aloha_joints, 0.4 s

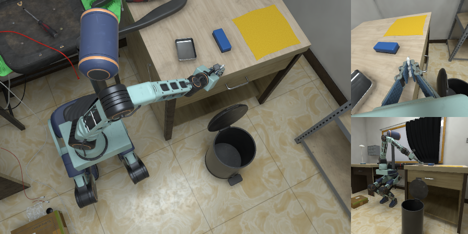R joints -61 24 30 108 -95 -12 -109, -20 666 787, -31 76 -57, 92 38 0, 9. Torso joints 42. Camera 508 117 2010, -31 20 -93, 43 90 5
[-1.062, 0.412, 0.519, 1.883, -1.657, -0.218, -1.896, 0.06, 0.042]

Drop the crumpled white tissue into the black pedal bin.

[-1.139, 0.323, 0.380, 1.829, -1.970, -0.328, -1.529, 0.04, 0.041]
